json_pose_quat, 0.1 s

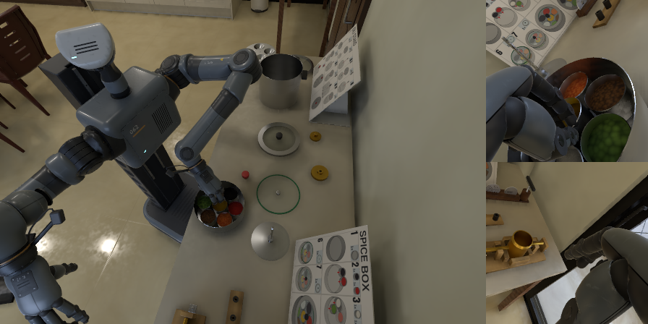R 355 -487 308, 0 0 -100, 83 -55 0, 96, tips 17 -13 122, 29 106 123, 6 107 125, -18 107 121. L 406 -71 57, 14 -4 -99, -95 27 -14, 0, tips 17 -42 121, 24 -56 124, 6 -56 123, -14 -43 56. Base. Camera 727 -327 898, -31 45 -84, 87 50 -5
{"right": {"position": [0.355, -0.487, 0.308], "rotation": [0.002, -0.881, -0.474, -0.001], "gripper": 0.096, "thumb": [0.017, -0.013, 0.122], "index": [0.029, 0.106, 0.123], "middle": [0.006, 0.107, 0.125], "ring": [-0.018, 0.107, 0.121]}, "left": {"position": [0.406, -0.071, 0.057], "rotation": [0.045, -0.600, 0.797, -0.057], "gripper": 0.000, "thumb": [0.017, -0.042, 0.121], "index": [0.024, -0.056, 0.124], "middle": [0.006, -0.056, 0.123], "ring": [-0.014, -0.043, 0.056]}, "base": [0.000, 0.000, 0.000]}

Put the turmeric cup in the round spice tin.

{"right": {"position": [0.355, -0.486, 0.308]}, "left": {"position": [0.407, -0.071, 0.054], "rotation": [0.036, -0.601, 0.797, -0.044], "thumb": [0.019, -0.058, 0.114], "index": [0.024, -0.047, 0.120], "middle": [0.006, -0.046, 0.117], "ring": [-0.013, -0.042, 0.056]}}
